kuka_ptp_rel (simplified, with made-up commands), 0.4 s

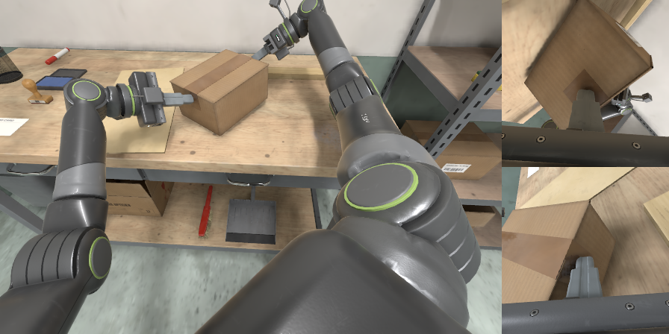R joints 49 61 50 96 -94 -36, 633 -512 1006, 48 65 -59, 54 -75 -39, 0. L joints 68 -20 50 61 -75 71, 598 -274 998, -8 -94 -33, 62 -30 73, 0. Torso joints 602. Camera 116 -57 1311, 50 -44 -75, -66 -75 0

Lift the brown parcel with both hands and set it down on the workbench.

R: PTP_REL {A1 1.00, A2 4.43, A3 0.08, A4 1.72, A5 -0.62, A6 3.06}
R: GRIP(0.3)
L: PTP_REL {A1 6.68, A2 0.06, A3 -7.15, A4 5.97, A5 3.47, A6 -1.66}
L: GRIP(0.1)
